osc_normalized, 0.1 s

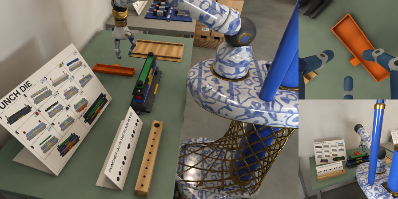R 576 -146 923, 0 6 -100, 94 34 2, 56, tips 0 -36 147, 31 18 147, -31 18 146. Base. Camera 233 854 1530, 15 -73 -66, -98 -20 0

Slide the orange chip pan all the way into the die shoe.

[0.036, -0.006, -0.024, 0.004, -0.014, 0.231, 0.21, 0.000, 0.000, 0.000, 0.000, 0.000, 0.000, 0.000, 0.000, 0.000, 0.000, 0.000, 0.000]
